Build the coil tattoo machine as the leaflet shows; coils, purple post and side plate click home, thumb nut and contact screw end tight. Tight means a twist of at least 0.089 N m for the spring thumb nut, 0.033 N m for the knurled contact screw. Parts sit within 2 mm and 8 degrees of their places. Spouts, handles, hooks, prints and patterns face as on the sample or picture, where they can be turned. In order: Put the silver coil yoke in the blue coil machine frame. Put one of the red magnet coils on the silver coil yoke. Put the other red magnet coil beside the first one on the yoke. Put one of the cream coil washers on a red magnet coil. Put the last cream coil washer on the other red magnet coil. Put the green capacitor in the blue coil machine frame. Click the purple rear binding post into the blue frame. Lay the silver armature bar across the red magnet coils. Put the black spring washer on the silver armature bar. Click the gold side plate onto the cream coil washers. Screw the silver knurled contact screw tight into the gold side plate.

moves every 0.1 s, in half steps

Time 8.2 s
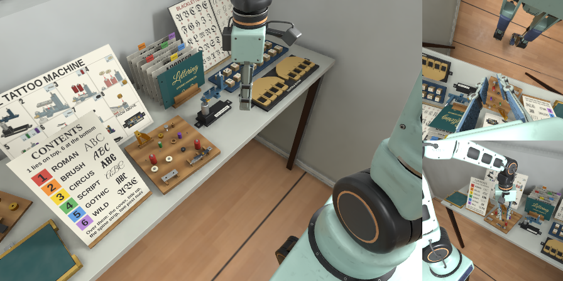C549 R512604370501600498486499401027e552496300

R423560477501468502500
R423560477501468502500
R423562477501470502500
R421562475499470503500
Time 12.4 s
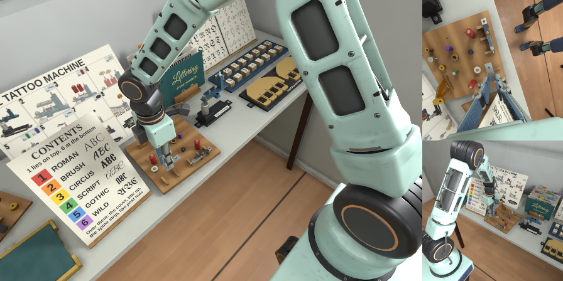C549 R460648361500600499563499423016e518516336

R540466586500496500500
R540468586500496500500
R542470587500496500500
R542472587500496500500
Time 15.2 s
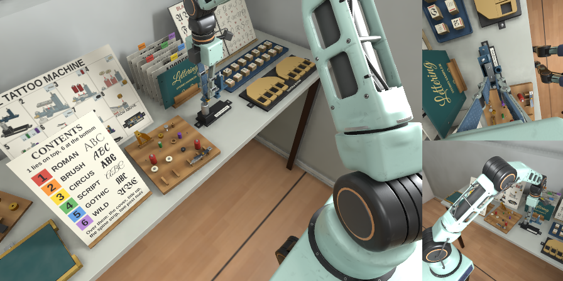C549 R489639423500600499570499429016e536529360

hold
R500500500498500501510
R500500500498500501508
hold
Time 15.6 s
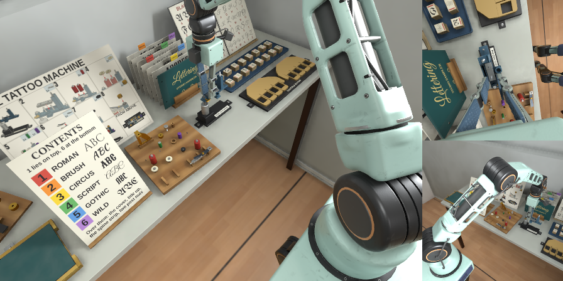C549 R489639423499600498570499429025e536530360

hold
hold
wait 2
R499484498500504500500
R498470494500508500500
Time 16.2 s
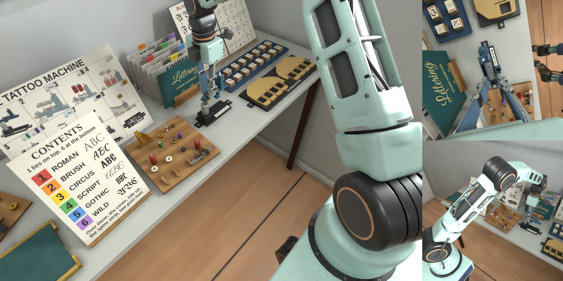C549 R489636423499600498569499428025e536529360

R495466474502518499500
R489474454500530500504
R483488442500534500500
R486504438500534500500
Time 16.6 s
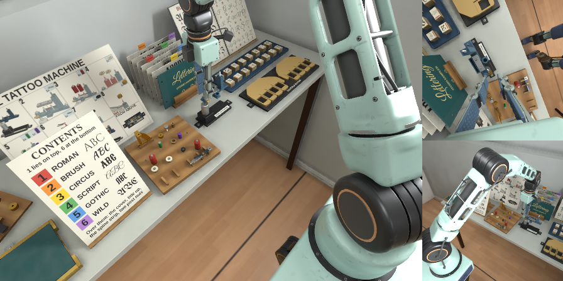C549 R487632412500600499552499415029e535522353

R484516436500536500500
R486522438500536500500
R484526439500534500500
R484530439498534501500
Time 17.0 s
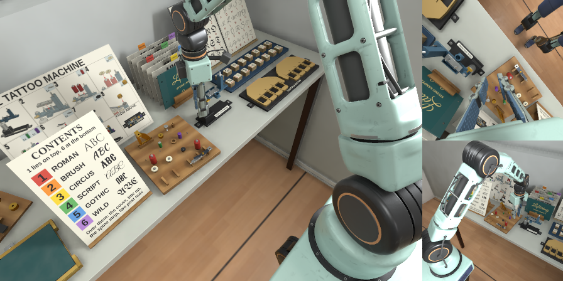C549 R483637399499600499527500404029e532517346

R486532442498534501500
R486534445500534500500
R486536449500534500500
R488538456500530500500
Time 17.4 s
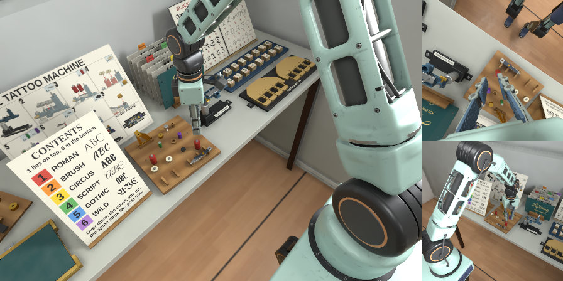C549 R481644388499600499505499400029e528515341

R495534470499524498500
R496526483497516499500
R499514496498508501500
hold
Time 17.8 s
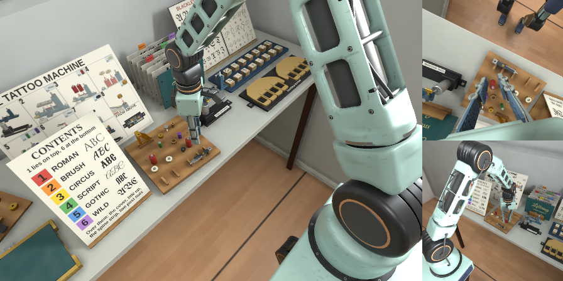C549 R480650384500600499491499400029e524517341

hold
hold
R494496502500484500500
R486492504500470500500
R483494507500466500500
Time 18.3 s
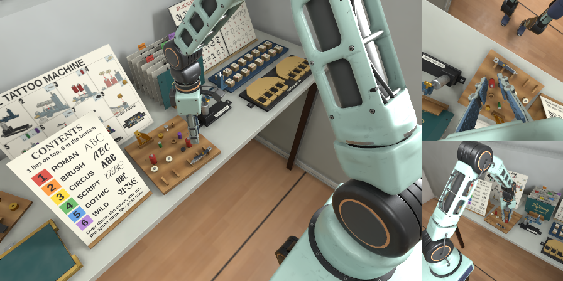C549 R478649384500600499503499400029e525517342

R483498507500466500500
R482500505500464500500
R480500506500464500500
R483504507500466500500
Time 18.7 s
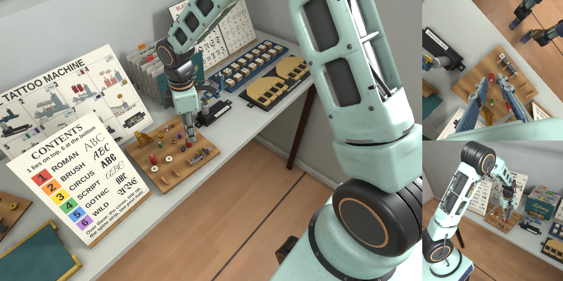C549 R474648385500600498529498404029e525519344

R486508504500470500500
R494506502500482500500
hold
hold
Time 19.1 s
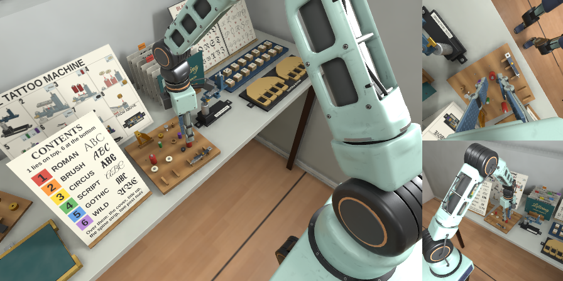C549 R473650386500600498543498410029e524521346

R500508500501500502500
R500520500
R501528502
R498530501
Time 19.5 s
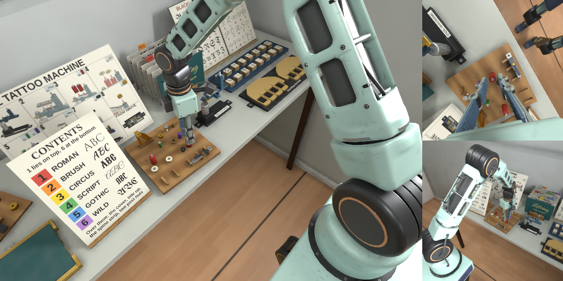C549 R473653386499600499543499410029e523522348

R500526500
R500520500
R500510500
hold
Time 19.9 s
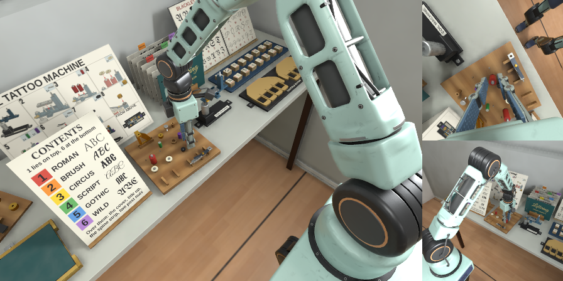C549 R472658386499600499543499410029e522525349

hold
R500500500500500500471
hold
hold
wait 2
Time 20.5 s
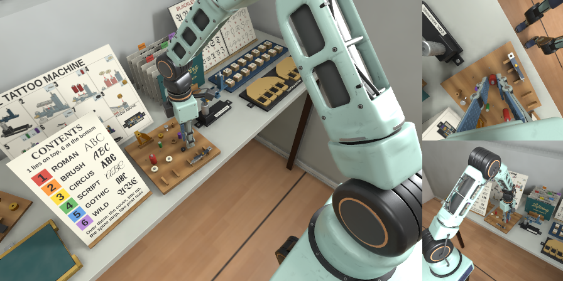C549 R472658386499600499543499410019e522525349

hold
hold
hold
hold
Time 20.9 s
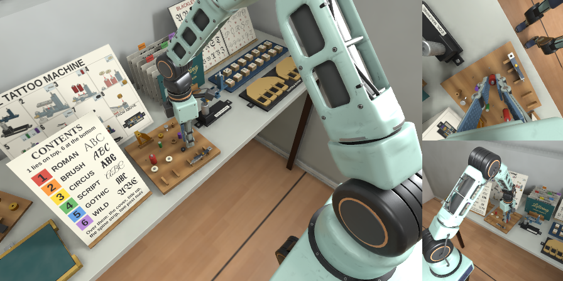C549 R472658386499600499543499410018e522525349

hold
hold
hold
R502484499
R502466503500496500500
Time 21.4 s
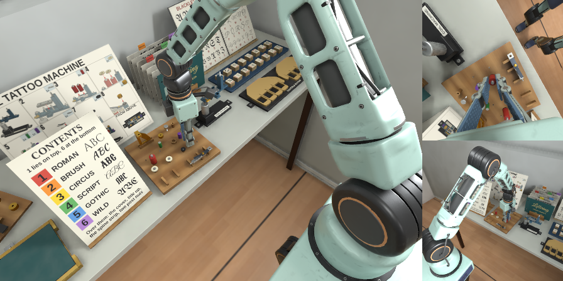C549 R473655386499600499543499410018e522524349

R508450516500492500500
R515440533500488500500
R525438553500484500500
R533440569500480500500
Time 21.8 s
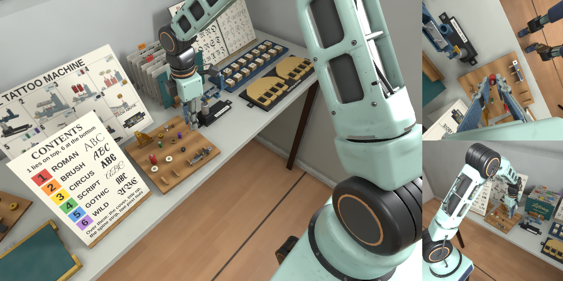C549 R477643395499600499552499415018e528520348

R537446579500480500500
R538450580499482498500
R537456579500482500500
R536462577502482499500
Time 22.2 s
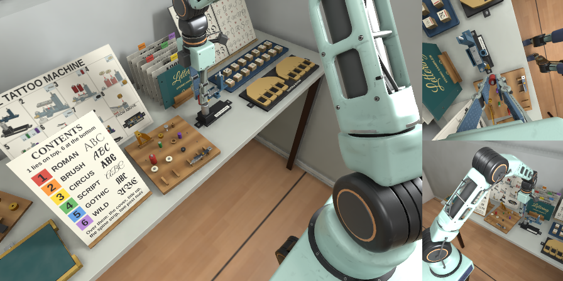C549 R485632412499600498564499423018e535522352

R534470571502484499500
R528484558500488500500
R518498538500490500500
R510508522
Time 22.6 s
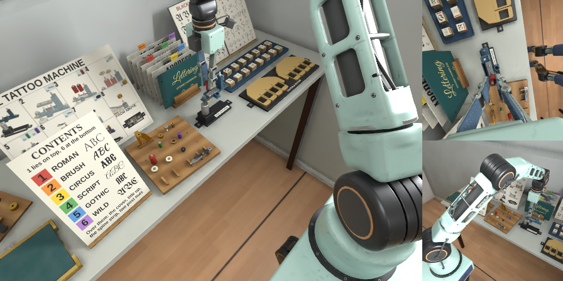C549 R490629423499600498571499429018e538526358

R504508509503498501500
R502504503
hold
hold
hold
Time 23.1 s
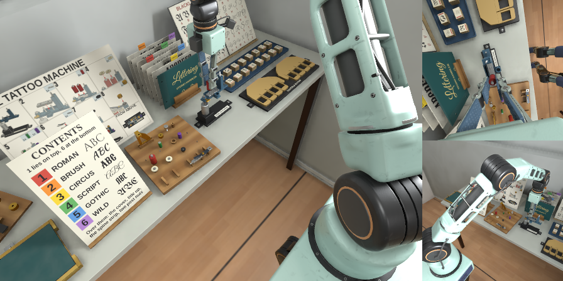C549 R491630424499600499571500430018e539527358

R500502500
R500506500
R500510500
R500512500
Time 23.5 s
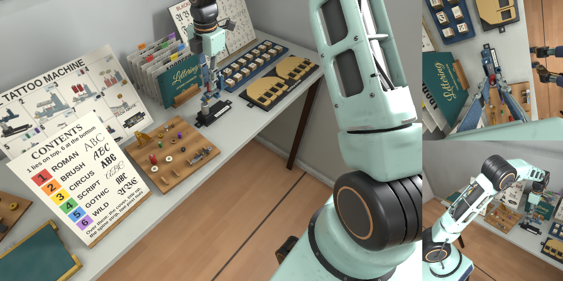C549 R491632424499600499571500430018e538527359

R500512500
R500514500
R500514500
R500514500
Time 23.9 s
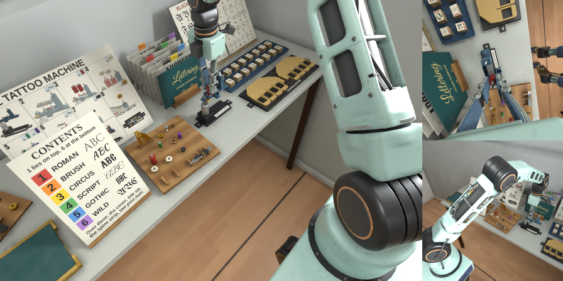C549 R491635424499600499571500430018e538528359

R500514500
R500516500
R500520500
R500522500
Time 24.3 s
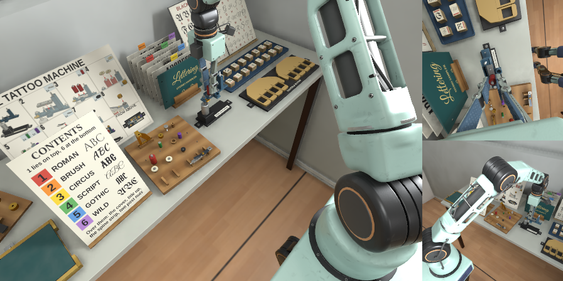C549 R491635424499600499571500430018e538529360

hold
hold
R500514500
R500506500
R500500500
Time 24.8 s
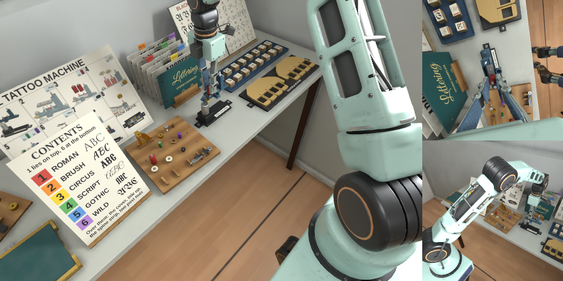C549 R491635424499600499571500430018e538529360

R500496500
hold
R500494500
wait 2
R500494500500500500510
R500494500500500500508
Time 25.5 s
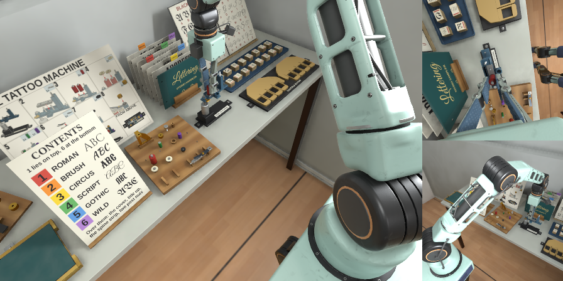C549 R491635424499600499571500430018e538528359

R500496500
hold
hold
hold
hold
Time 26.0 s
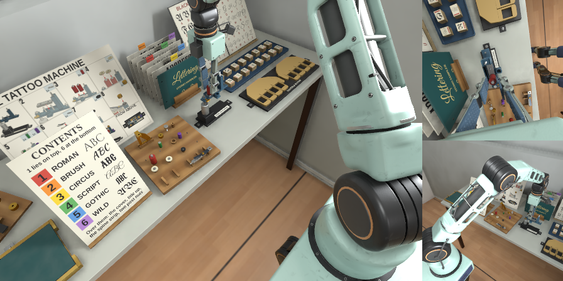C549 R490635424499600499571500430026e538528359

hold
R500484500
R499466498
R496444493500496500500
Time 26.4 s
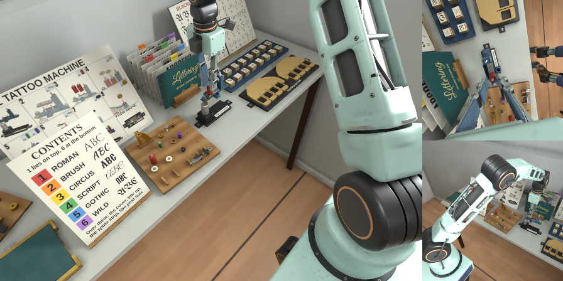C549 R490630424499600499571500430026e538527358

R488436486499490498500
R469450463499488498500
R448476439500486500503e491476472
R436500425500484500500
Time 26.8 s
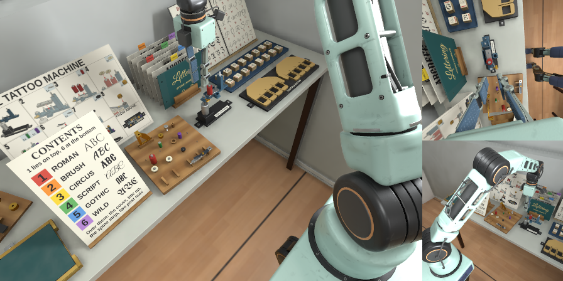C549 R482621414499600499578500437029e538522353

R435516423500484500500
R436528425500486500500
R439534425500486500500
R437538426498484501500
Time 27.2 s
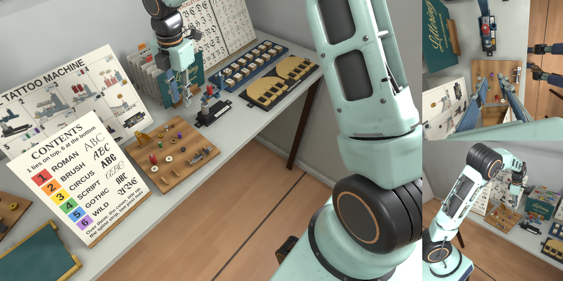C549 R469627398500600499585500447029e532519348

R439540428498484501500
R440544430500486500500
R442548430500486500500
R445550433500484500500
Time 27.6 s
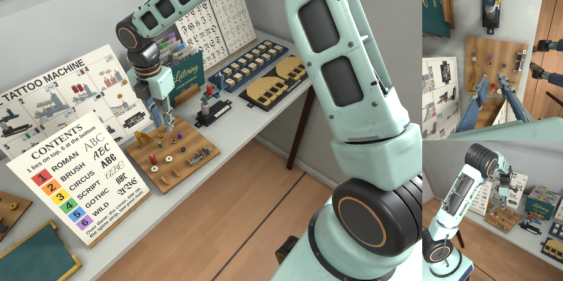C549 R456637382500600499590499457029e523522347

R447550437498484501500
R455548446498488501500
R465542458500490500500
R479534475500492500500
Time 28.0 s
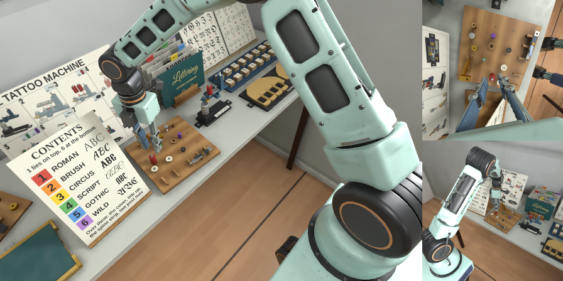C549 R447647371501600499594499465029e515526346

R487524484
R494512494
hold
hold
hold
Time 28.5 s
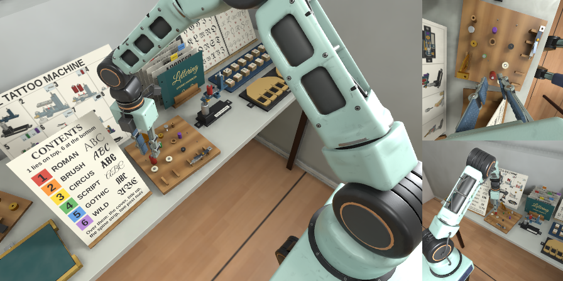C549 R446649370501600498594499466029e513528347

R501510502
R501520502
R500528500
R500530500
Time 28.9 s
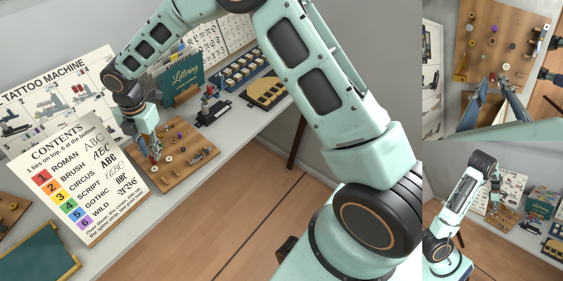C549 R446653370501600498594499466029e512530348

R500526500
R500520500
R500512500
hold
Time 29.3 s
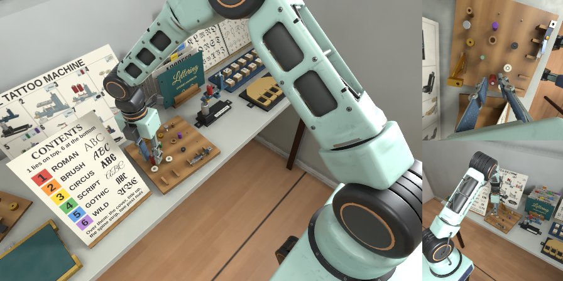C549 R446658370501600498594499466029e510532349

hold
R500498500500498500471
hold
hold
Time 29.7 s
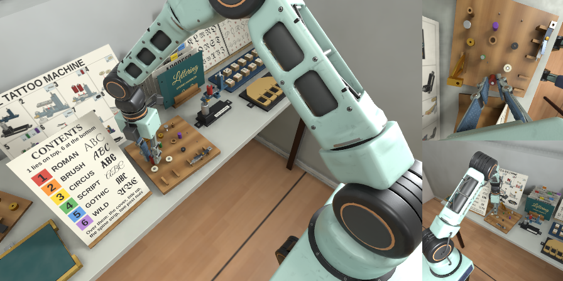C549 R446658370501600498594499467019e510532349

hold
hold
hold
hold
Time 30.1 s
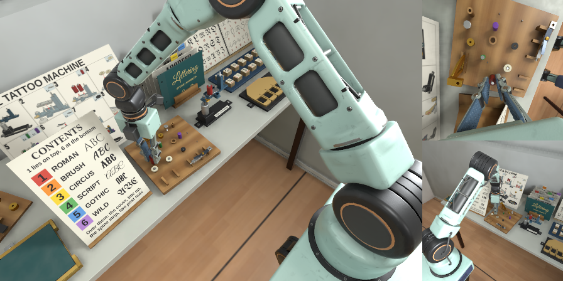C549 R446658370501600498594499467018e510532349

hold
R500484500500502500500
R502468503
R513452516500506500500
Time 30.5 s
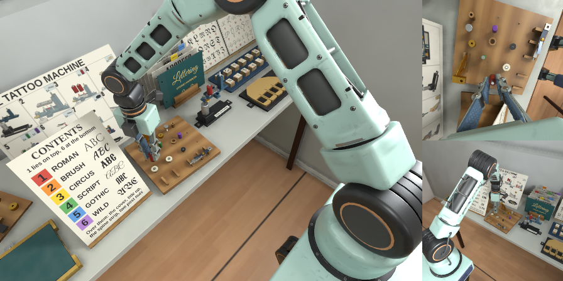C549 R446654370500600499594499466018e512530348

R527444530500510500500
R540440546500512500500
R550442558500512500500
R554446565500512500500
